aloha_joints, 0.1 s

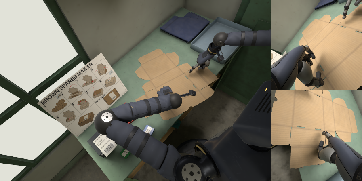R joints 106 54 -113 102 103 -64 -14, 496 -243 848, -21 -30 -93, 48 80 -37, 0, tips 26 84 87, 27 143 97, 5 40 64, -10 38 59, -21 38 54. L joints 105 36 -113 134 49 -72 98, 433 73 851, 2 -2 -100, -98 18 -2, 28, tips 16 -17 107, 16 -77 108, 6 -44 75, -10 -40 66, -22 -40 59. Torso joints 575. Camera 69 321 1712, 51 -11 -86, -43 -89 -14
[1.833, 0.636, -1.964, 2.346, 0.858, -1.259, 1.717, 0.30, 0.016, -0.017, 0.107, 0.016, -0.077, 0.108, 0.006, -0.044, 0.075, -0.010, -0.040, 0.066, -0.022, -0.040, 0.059, 1.852, 0.939, -1.969, 1.786, 1.789, -1.114, -0.246, 0.00, 0.026, 0.084, 0.087, 0.027, 0.143, 0.097, 0.005, 0.040, 0.064, -0.010, 0.038, 0.059, -0.021, 0.038, 0.054, 0.575]

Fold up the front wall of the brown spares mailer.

[1.794, 0.456, -1.934, 2.373, 0.752, -1.361, 1.862, 0.30, 0.016, -0.018, 0.107, 0.015, -0.078, 0.108, 0.006, -0.044, 0.074, -0.010, -0.040, 0.066, -0.022, -0.040, 0.059, 1.816, 0.925, -1.938, 1.778, 1.835, -1.101, -0.456, 0.00, 0.026, 0.084, 0.088, 0.028, 0.143, 0.097, 0.006, 0.041, 0.064, -0.010, 0.038, 0.059, -0.020, 0.037, 0.055, 0.575]
